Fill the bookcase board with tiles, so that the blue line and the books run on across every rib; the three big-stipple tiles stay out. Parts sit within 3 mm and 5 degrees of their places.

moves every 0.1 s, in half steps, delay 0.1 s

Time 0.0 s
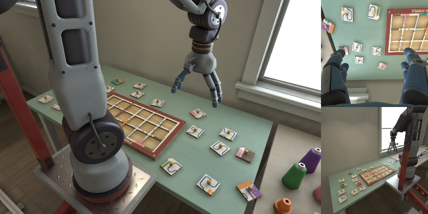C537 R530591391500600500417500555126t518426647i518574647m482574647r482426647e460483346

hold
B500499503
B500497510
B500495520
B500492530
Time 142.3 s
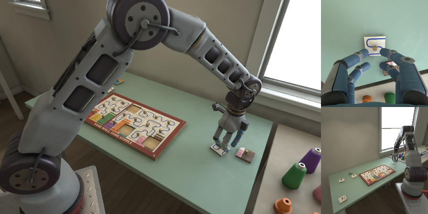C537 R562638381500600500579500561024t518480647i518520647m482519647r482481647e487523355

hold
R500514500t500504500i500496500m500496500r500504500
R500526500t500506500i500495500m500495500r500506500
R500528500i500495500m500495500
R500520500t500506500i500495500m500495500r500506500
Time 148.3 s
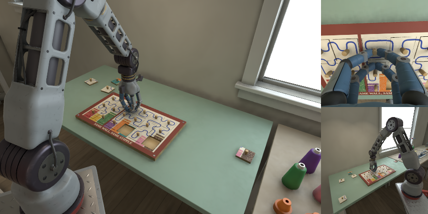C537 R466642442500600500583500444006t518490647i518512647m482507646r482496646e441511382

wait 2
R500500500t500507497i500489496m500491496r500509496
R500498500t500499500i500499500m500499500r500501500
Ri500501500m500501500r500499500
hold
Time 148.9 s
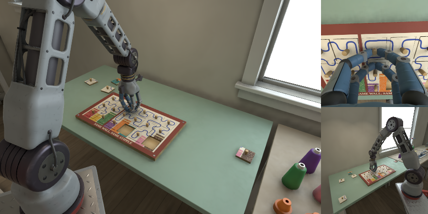C537 R466642442500600500583500444008t518488647i518513647m482508646r482495646e440510381

Rt500500499i500501499m500501499r500500499
Rt500499499r500499499
R500498500t500495500i500504500m500505500r500495500
R500494500t500492500i500508500m500509501r500488501
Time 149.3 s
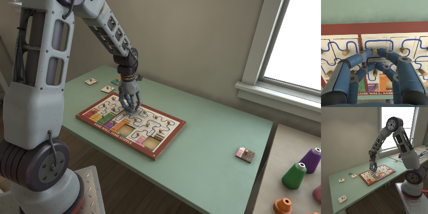C537 R466642442500600500583500444011t518487646i518514646m482509646r482494646e440510381

R500484500m500510501r500488501
R500476500i500504500r500490501
R497476508i500501500r500495500
R492482521500502500500i500499500m500502500
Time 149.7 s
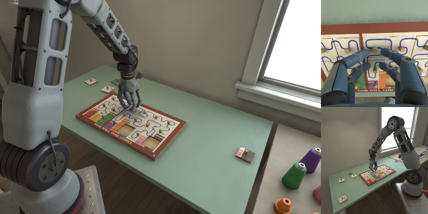C537 R466638442500600500583500444025t518480646i518521647m482519646r482482647e440509380

R481488542
R474492563500504500500
R464496582500506500500
R458500596500506500500
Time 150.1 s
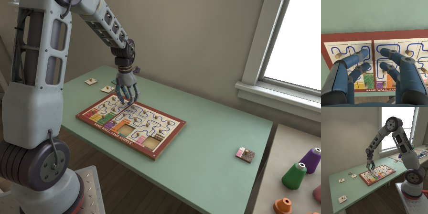C537 R461636452500600500582500443025t518480646i518521647m482520647r482480647e438511383

R454500606500506500500
R452502610500506500500
R452500613501506501500
R451502614501506501500
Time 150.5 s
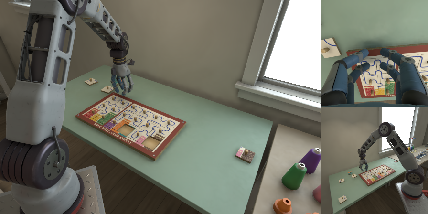C537 R451636473500600499579499439025t518480646i518520647m482520647r482480647e435518395

R451500614501508501500
R452502613500508500500
R454500609501506499500
R457502600501506499500
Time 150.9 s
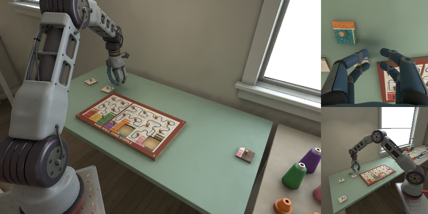C537 R441636497500600499576500435025t518480646i518520647m482520647r482480647e431531410

R463502584
R472508567501504501500
R483512543
R489516524
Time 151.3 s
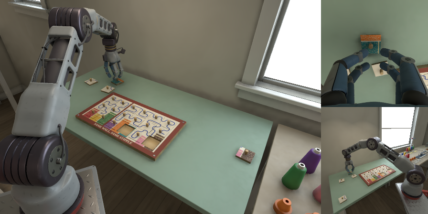C537 R434636513500600500574500433025t518480646i518520647m482520647r482480647e427545422

R495510510
hold
hold
hold
hold
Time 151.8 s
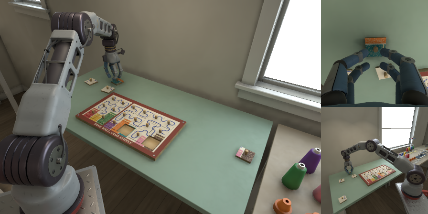C537 R433638515500600500574500433025t518480646i518520647m482520647r482480647e427549424

hold
R499516496500502500500t500503500i500496500m500497500r500504500
R499530493500504500500t500504500i500495500m500495500r500505500
R499530496t500504500i500495500r500505500
R500520497t500504500i500495500m500495500r500505500
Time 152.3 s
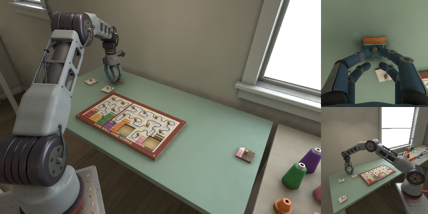C537 R433642514500600500573500431018t518483646i518517647m482517647r482484647e427549424

R500512500t500504500i500495500m500495500r500505500
Rt500504500i500495500m500495500r500505500
Rt500504500i500495500m500495500r500505500
Rt501500500i500499500m500495500r500505500
